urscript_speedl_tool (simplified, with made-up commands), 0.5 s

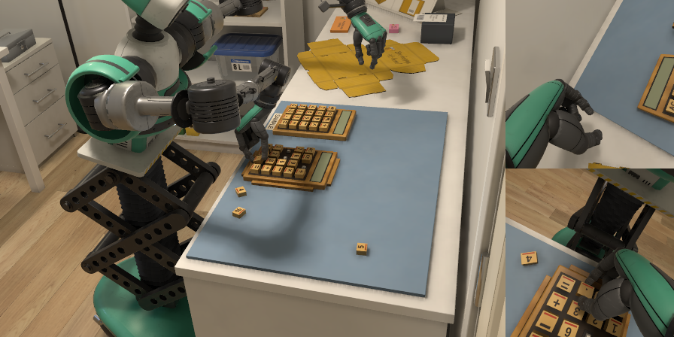R -59 797 1278, 21 92 -32, -90 31 31, 10, tips 15 30 125, 15 64 126, 6 45 63, -10 43 55, -22 41 51. L 267 699 1587, -1 100 1, -60 -1 80, 15, tips 15 -26 124, 15 -68 126, 6 -43 74, -10 -41 65, -21 -39 60. Base. Camera 844, -5 55 84, 100 9 0

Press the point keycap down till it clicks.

right: speedl(in_tool([0.005, -0.010, -0.012, -0.06, -0.08, -0.02]), a=5)
right: rq_move(208)
right: set_thumb([0.000, -0.010, 0.000])
right: set_index([0.000, 0.012, -0.001])
right: set_middle([0.000, 0.000, 0.013])
right: set_ring([0.001, -0.003, 0.011])
right: set_little([0.001, -0.004, 0.010])
left: speedl(in_tool([0.000, 0.000, 0.000, 0.00, 0.00, 0.00]), a=5)
left: rq_move(216)
left: set_thumb([0.000, 0.000, 0.000])
left: set_index([0.000, 0.000, 0.000])
left: set_middle([0.000, 0.000, 0.000])
left: set_ring([0.000, 0.000, 0.000])
left: set_little([0.000, 0.000, 0.000])
set_base([0.000, 0.000, 0.000])
